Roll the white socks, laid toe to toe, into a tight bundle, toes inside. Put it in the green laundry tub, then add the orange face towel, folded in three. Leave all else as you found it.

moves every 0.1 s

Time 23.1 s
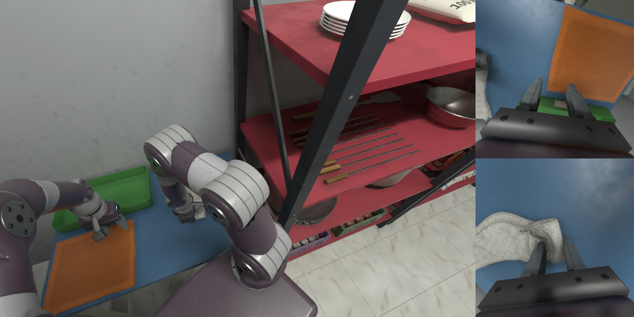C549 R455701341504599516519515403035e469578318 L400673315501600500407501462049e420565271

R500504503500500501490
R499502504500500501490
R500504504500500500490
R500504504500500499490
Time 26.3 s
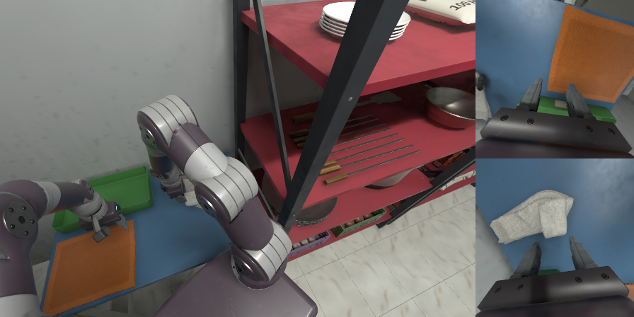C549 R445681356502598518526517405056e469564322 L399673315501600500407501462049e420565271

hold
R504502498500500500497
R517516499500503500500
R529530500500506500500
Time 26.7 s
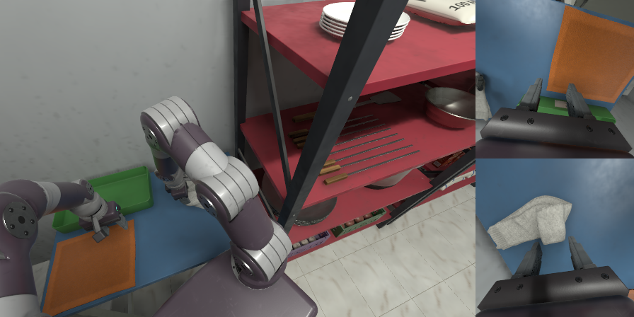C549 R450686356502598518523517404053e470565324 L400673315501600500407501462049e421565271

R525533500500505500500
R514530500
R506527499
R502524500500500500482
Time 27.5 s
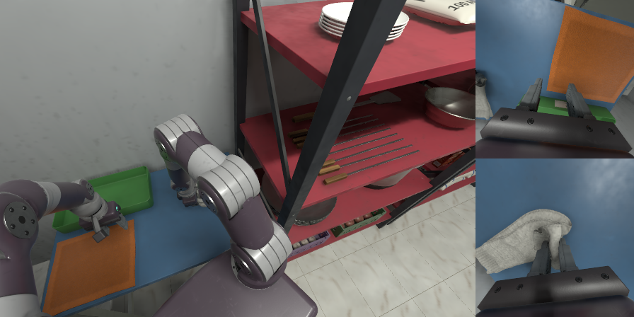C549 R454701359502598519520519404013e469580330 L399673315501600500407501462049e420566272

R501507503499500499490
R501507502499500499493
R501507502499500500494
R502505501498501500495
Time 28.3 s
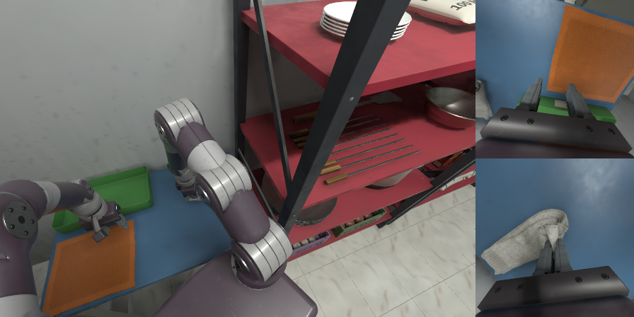C549 R455693362506600505518504402008e470573335 L400673315501600500407501462049e421565270

R493483517484492499500
R492493521484489500500
R492507522487488500500
R492518521490487500500
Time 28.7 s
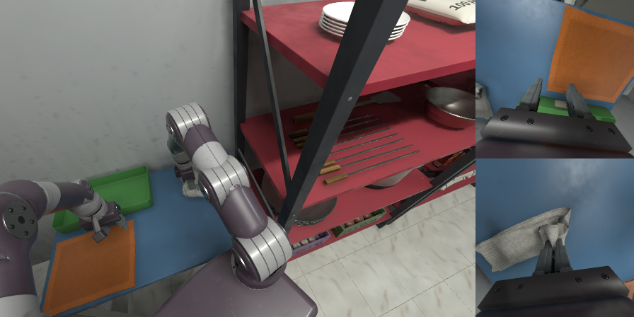C549 R451691371507599486531484406008e472581343 L399673315500600500407501462049e420565271

R493520524494489500500
R492515526498491501510
R493508521501495502508
R494502515504499502517
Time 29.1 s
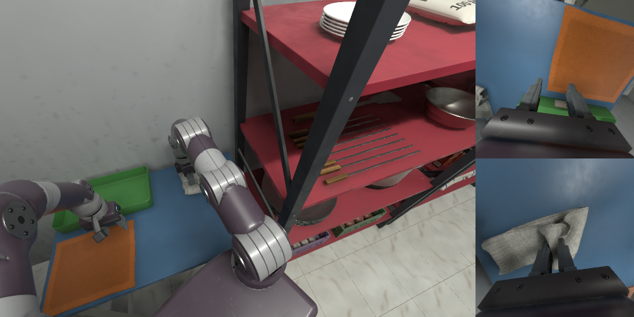C549 R448698382508598481544479412016e471596348 L400673315501600500407501462049e421565270

R494499512505500502500
R493495511504500502513
R494480508505500502500
R495466503508501503508
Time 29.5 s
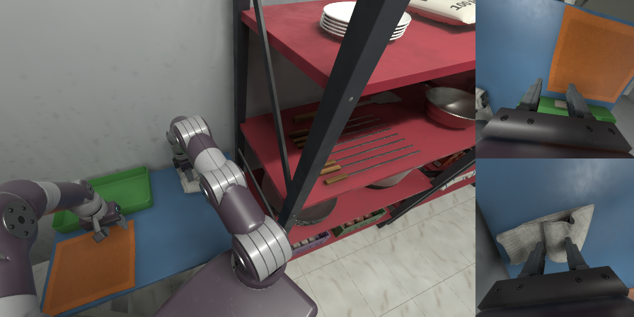C549 R445692386505599489544487411048e471594347 L400673315501600500407501462049e421565270

R497467487512503503500
R498475471516504503508
R499481462518505502500
R500484462517505502500
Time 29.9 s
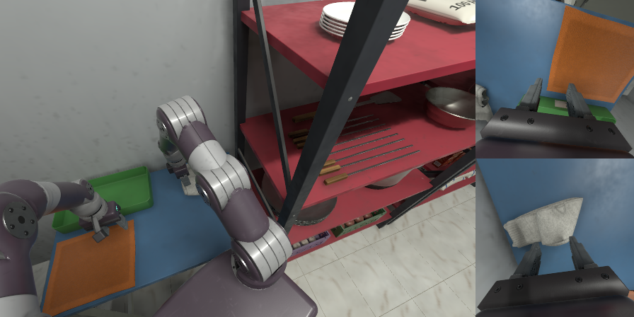C549 R444682375501599513538512408056e471572336 L400673315501600500407501462049e420565271

R499490474510503502500
hold
hold
hold
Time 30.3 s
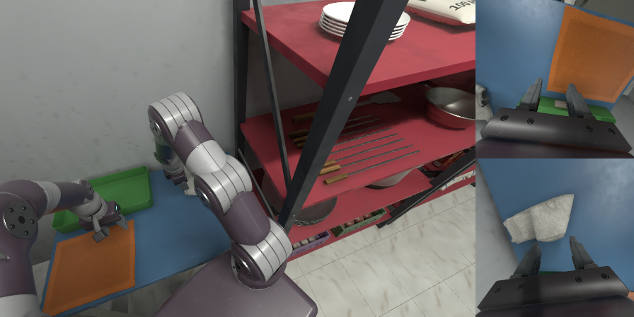C549 R444681370500598518536517408056e470567330 L399673315501600500407501462049e420565271

hold
hold
hold
R501499498
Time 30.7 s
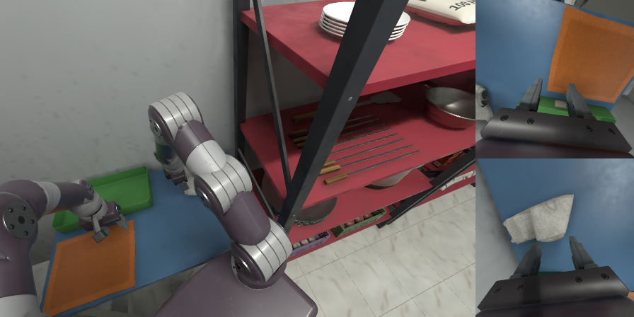C549 R444681370500598518536517408056e470567331 L400673315501600500407501462049e420565271

hold
R500499499
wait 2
R515511497500508500500
R528522496500514500500
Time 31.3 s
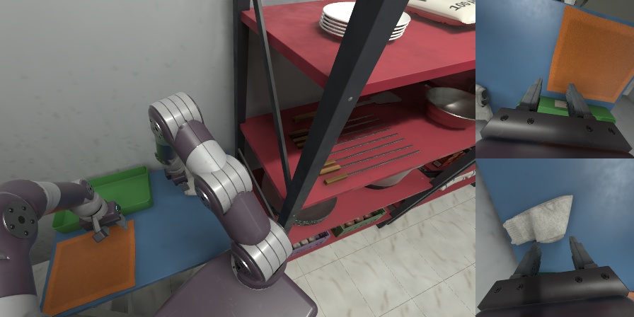C549 R447683370501598518532517407056e471568331 L400673315501600500407501462049e421565271

R527525497500513500500
R518524498501509500500
R509523498501505500500
R503521499
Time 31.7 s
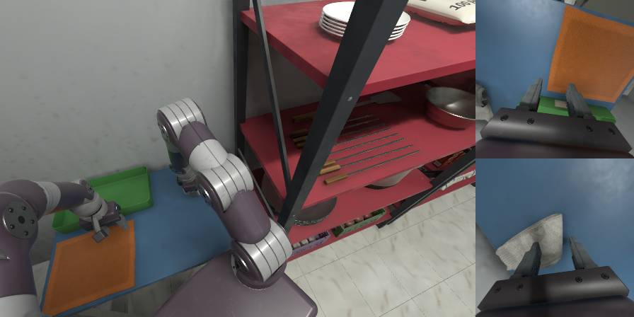C549 R455694369503598518518517403056e471575336 L399673315501600500407501462049e420565271

R500520499
R500519499500500500480
R500511502
R500504503500500500481
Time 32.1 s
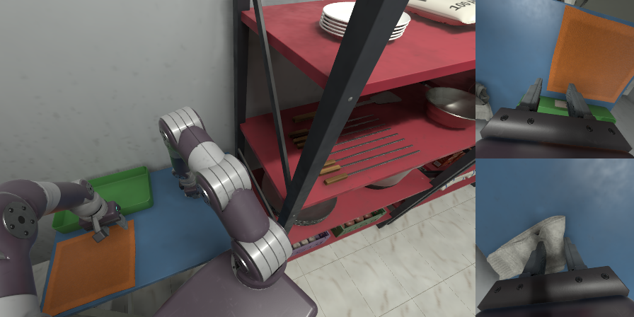C549 R454701370503598518518517403036e469581338 L400673315501600500407501462049e420565271

R500504503
R501505503499499499490
R501506504499499499490
R501506503499500499494
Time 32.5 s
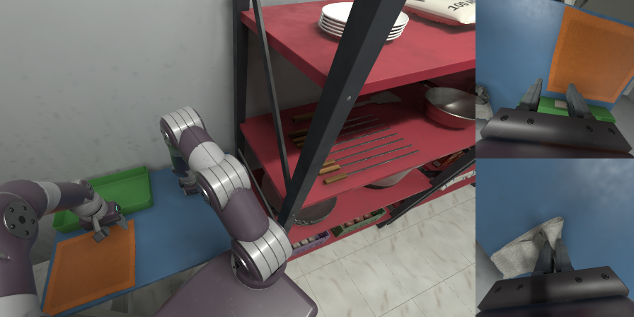C549 R454701373503598518518518403011e469581340 L399673316501600500407501462049e420566272

R501506502500501500494
R502505499499501500500
R509498488497506499500
R516489476495512499500
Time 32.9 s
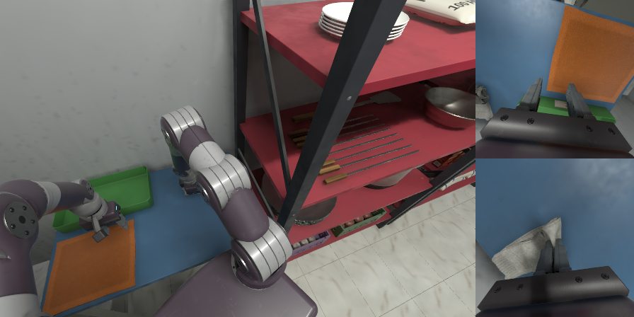C549 R455700371503598517514516402007e470580339 L399673315501600500407501462049e420566271

R518482470493514499500
R517478472493512499500
R508479487490503499500
R497482504486492500500
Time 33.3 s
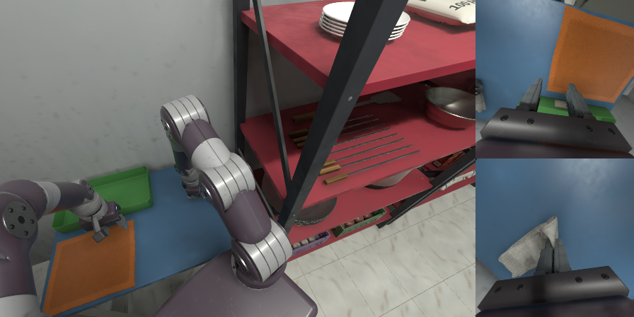C549 R461693362506599508499508400006e474571337 L400673315501600500407501462049e420565271

R488488516484484501500
R485496521484479501500
R485508521487476500500
R486518521490476501500
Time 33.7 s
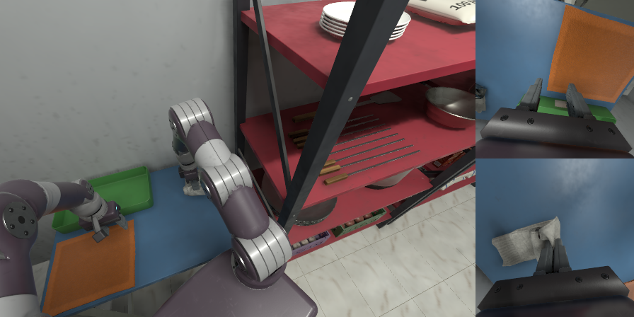C549 R455691370508599485529484406006e474580343 L399673315501600500407501462049e420565270

R485519524494479501500
R484514526498484501510
R487507521502491501500
R491502514504498502522
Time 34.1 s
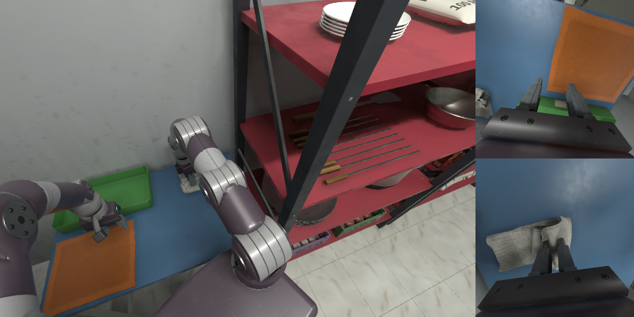C549 R449697381511598482551479417016e471595348 L400673315501600500407501462049e421565270

R493499511504500502500
R493496511504500502507
R494481508506500503500
R496466502508501504507
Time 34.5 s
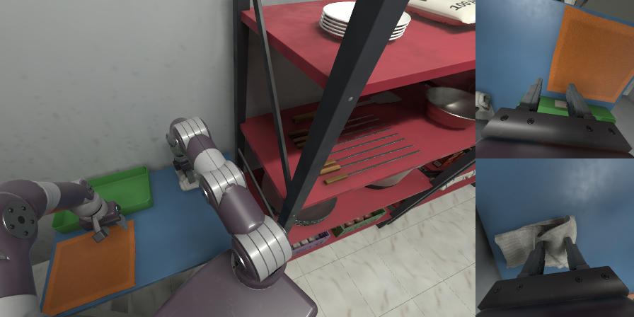C549 R446696385508599486551484416041e471593347 L400673315501600500407501462049e420565270

R500466486512504504500
R505476469515506504508
R509481460517507504500
R509484460517507503500
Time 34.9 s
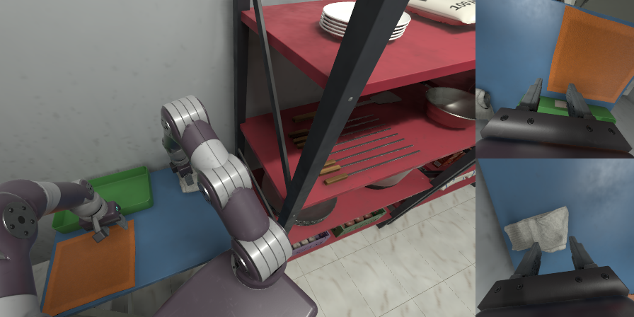C549 R447683375501600510545508411056e473571336 L400673315501600500407501462049e420565271

R505490474510505502500
R501497490
hold
hold
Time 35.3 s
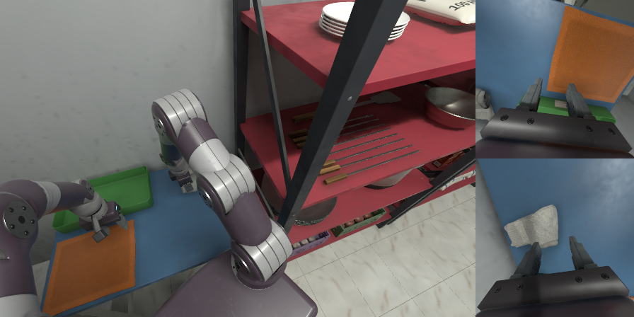C549 R448681369499598519541517410056e473565330 L399673315501600500407501462049e420565271

hold
hold
hold
hold
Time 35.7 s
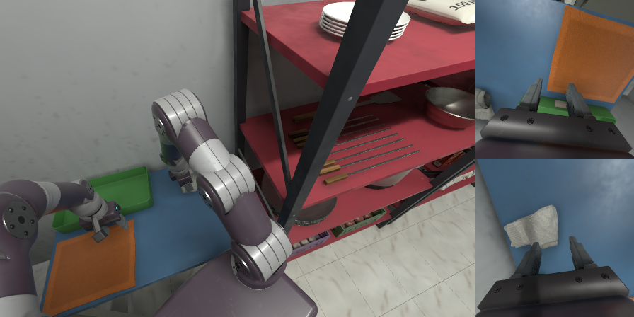C549 R449681369499598518541517410056e473565330 L400673315501600500407501462049e420565271

hold
hold
hold
hold
R503512508500503500504e500515507 Le502504498
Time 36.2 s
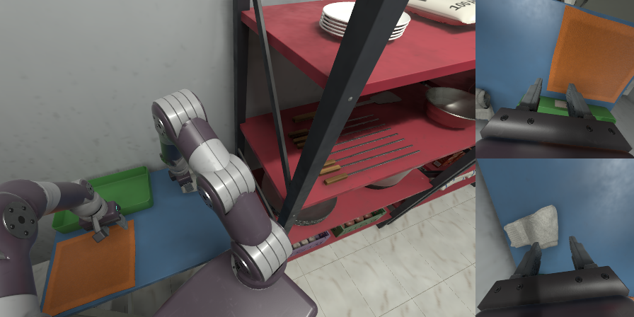C549 R449681370499598518540517410056e473565331 L400673315501600500407501462049e420565271

R505526516500506500500
R504527513500505500500
R501522506
R501520501501501501500
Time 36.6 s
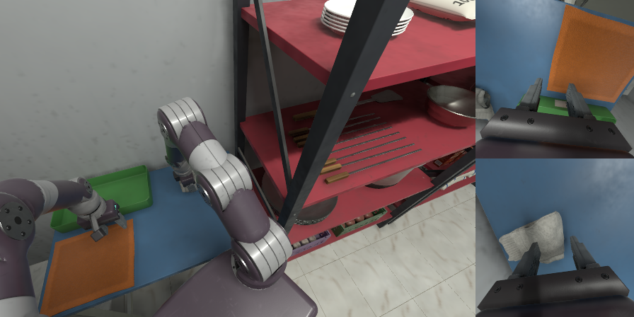C549 R450691374501598518535516408060e471573336 L400671315501600500407501462049e421564270

R500519500
R500519499
R500518500500500500481
R499511502
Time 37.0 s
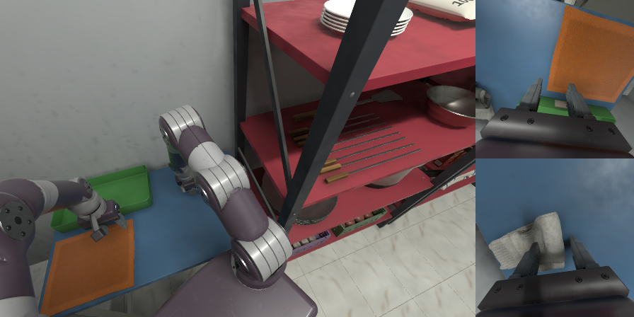C549 R450698375500598518534517408059e469580339 L400671315501600500407501462049e421564270

R499505503500500500461
R500506502
R500508502499500499490
R500508503499500499490
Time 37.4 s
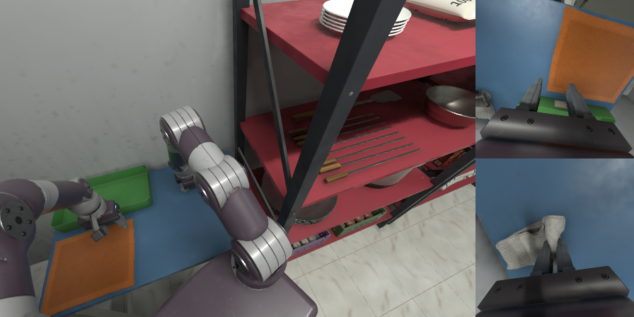C549 R448698378499598520534519408013e469582341 L399671316501600500407501462049e420564271

R500508503498500499493
R501509502498500499493
R502507498499500499495
R508501488498502499495
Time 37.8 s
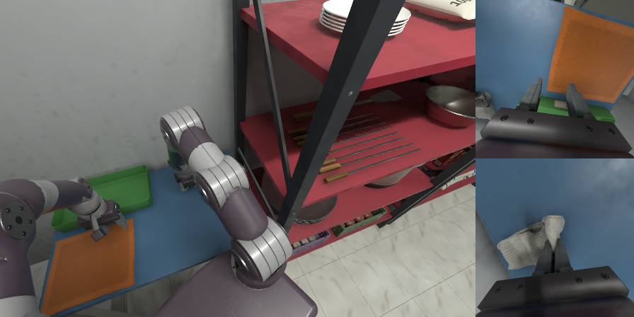C549 R448698378500598519534518408009e469582341 L399671316501600500407501462049e420565271

R515493478496504498500
R518486471495505498500
R517481470495505499500
R513480476494504499500
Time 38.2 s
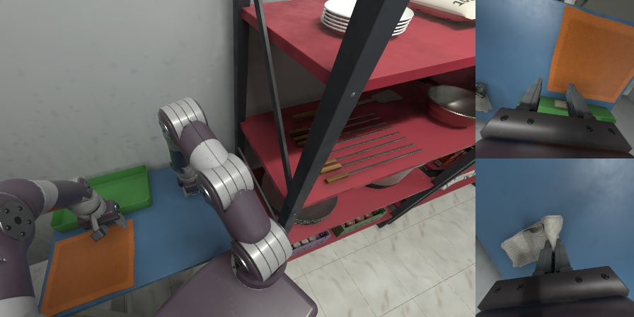C549 R455693368502599514528513405008e472574336 L400671315501600500407501462049e421564270

R509480485493502498500
R500481501491497497500
R490483515488493498500
R487494519488492499500
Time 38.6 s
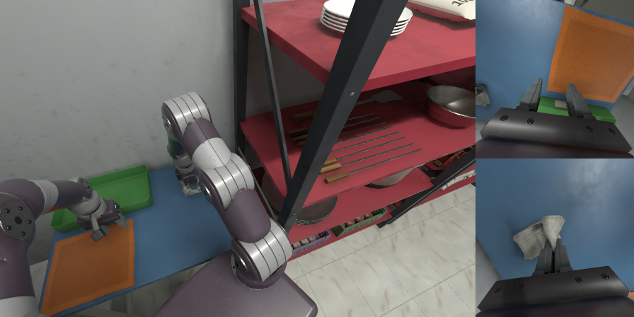C549 R455686368505600501532499405008e474570337 L399671315501600500407501462049e421564270

R488506518490491500500
R489516517492490500500
R489521519494491500500
R487519522497493500500
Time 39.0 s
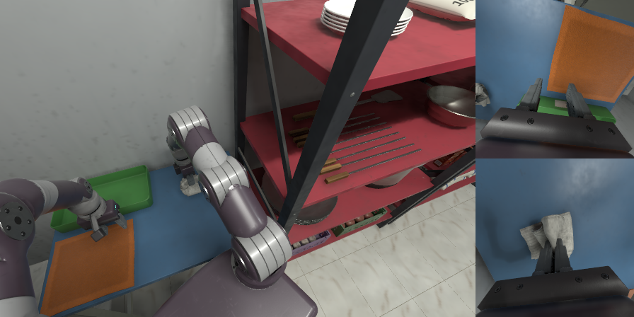C549 R449693378507599487545485412008e472584344 L400671315500600500407501462049e421564270

R485513524500494501510
R488507520502496502508
R492501514503499502515
R493498512504500502500
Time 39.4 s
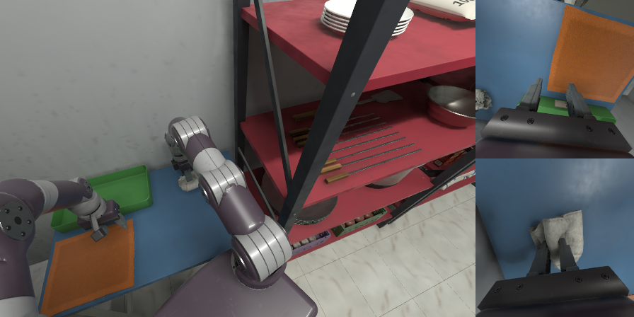C549 R444695386506599489550488414034e470594347 L400671315501600500407501462049e421564270

R493495511505500503520
R494480508508500504500
R496464502511501505507
R500466483512502504500
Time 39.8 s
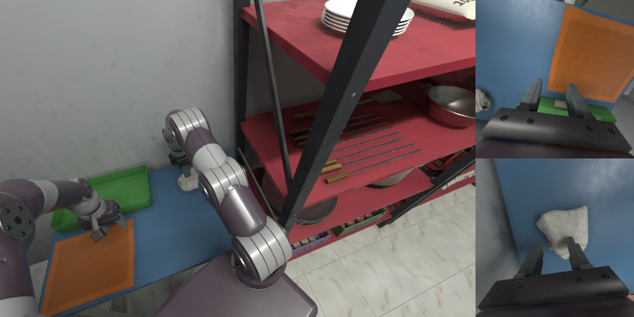C549 R442687389500600500550500413048e472585344 L400671315501600500407501462049e421564269

R505476465511503502508
R508483457511503501500
R509487457510503501500
R505493471506502500500
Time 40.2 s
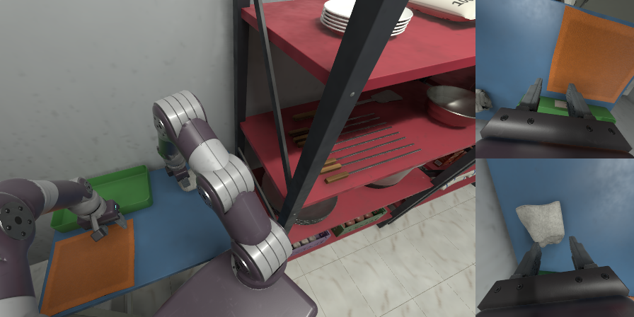C549 R444679373498598517545516412056e472567332 L400671315501600500407501462049e421564270

R502497489
hold
hold
hold
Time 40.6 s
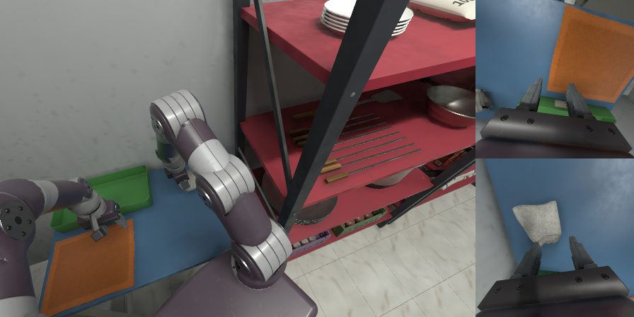C549 R445679370498598518545517412056e472565329 L400671315501600500407501462049e421564270

hold
hold
hold
hold
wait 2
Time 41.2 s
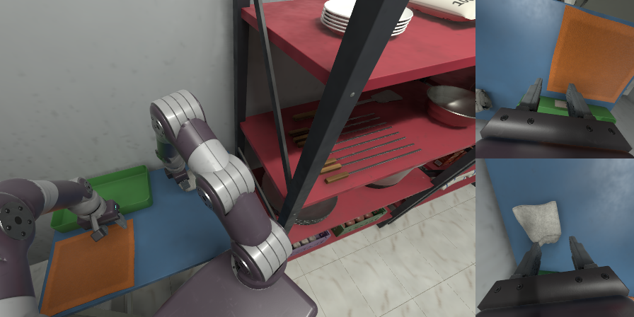C549 R445679370498598518545517412056e472565330 L400671315501600500407501462049e421564270

R502504509497500501517
R503508519494500501534
R503509522493499501500
R503511520493499501504
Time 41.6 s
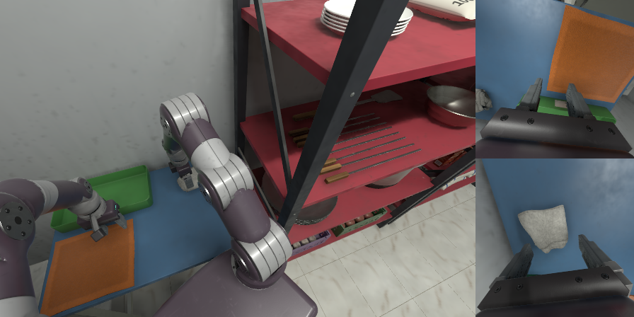C549 R446682378497600509546510412094e473570336 L399671315501600500407501462049e421564270

R503515514495499501500
R502519507
R501523502500500500500
R500525499
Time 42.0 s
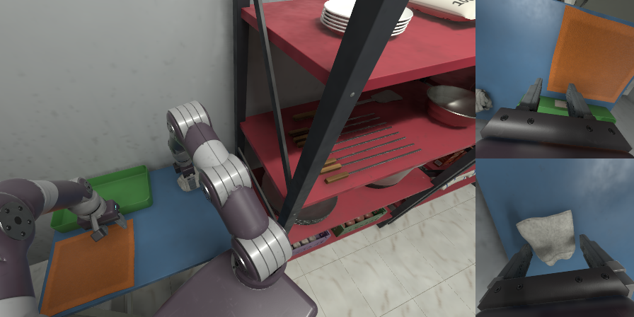C549 R446692382497600505546506411094e473579342 L400671315501600500407501462049e421564270

R500525499
R500523499
R501514499
R501504498
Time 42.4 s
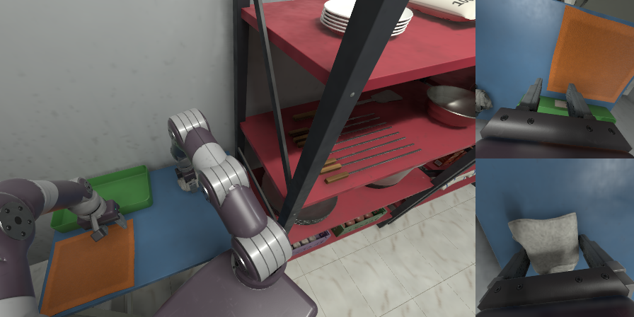C549 R446700382497600506546507412094e471586344 L400671315501600500407501462049e421564270

R501502497499500500469
hold
hold
hold
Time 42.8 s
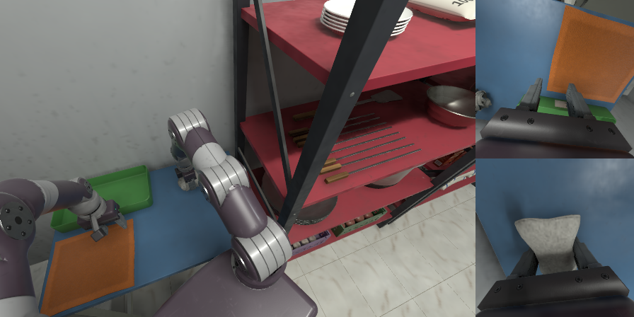C549 R446699382496600507546508412063e471586344 L399671315501600500407501462049e421564270

R502503497499500499490
R502503497499500499490
R502503496498500500490
R502503496498500500490
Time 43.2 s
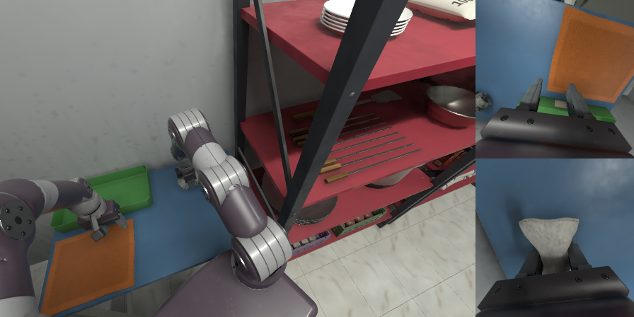C549 R446699382496600507546508412045e471586344 L399671315501600500407501462049e421564270

R502504497498500499490
R502504497498500499490
R502504496499500499490
hold
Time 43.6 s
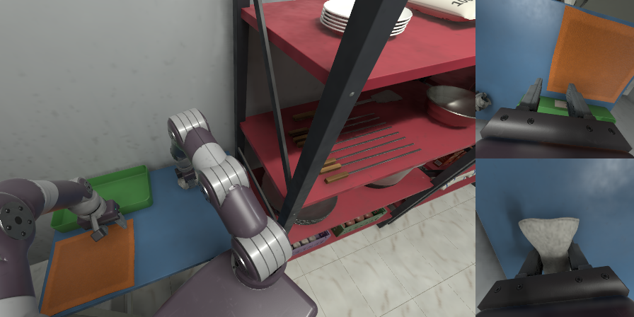C549 R446699383496600508547509412045e471586344 L399671315501600500407501462049e421564270

R502504497498501500500
hold
R502504496498500499495
hold
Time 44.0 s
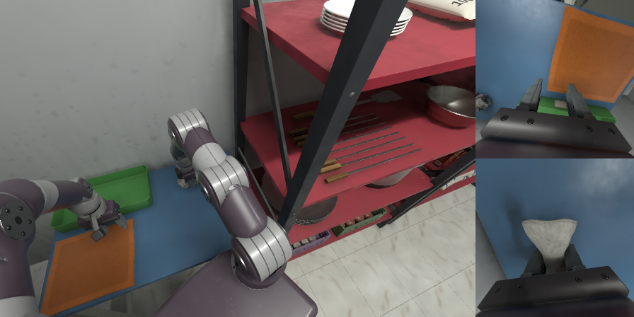C549 R446699383496600507546508412034e471586344 L399671315501600500407501462049e421564270

R502504496498500500490
R502504496498501500490
R502504496499501500490
R502504497499500499490
